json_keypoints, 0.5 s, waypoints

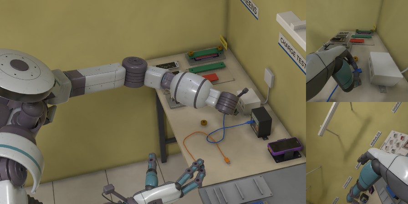R 636 -288 502, 30 95 8, 95 -31 6, 119, tips 21 -14 152, 30 130 154, 6 130 155. L 886 496 29, 42 30 -86, 59 -81 0, 2, tips 24 -41 133, 27 -72 135, 9 -55 80. Base. Camera 668 -1231 1483, -7 78 -63, 100 3 -7
{"right": {"points": [599.3, -402.2, 492.8, 569.8, -266.8, 498.5, 701.8, -309.8, 506.1], "thumb": [21.3, -13.6, 151.9], "index": [29.9, 129.6, 153.6], "middle": [5.7, 130.2, 154.5]}, "left": {"points": [836.3, 460.4, 132.7, 892.5, 487.0, 29.5, 879.7, 504.9, 29.4], "thumb": [24.5, -41.2, 133.2], "index": [27.0, -71.7, 135.5], "middle": [8.6, -55.5, 79.6]}, "base": [0.0, 0.0, 0.000]}

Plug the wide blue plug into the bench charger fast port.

{"right": {"points": [599.2, -401.9, 492.7, 569.8, -266.5, 498.4, 701.8, -309.6, 506.0]}, "left": {"points": [824.1, 499.3, 136.2, 889.0, 509.9, 35.3, 882.9, 529.0, 35.4], "thumb": [24.2, -46.9, 130.9], "index": [28.0, -65.7, 132.2], "middle": [8.6, -55.4, 79.2]}, "base": [0.0, 0.1, 0.000]}
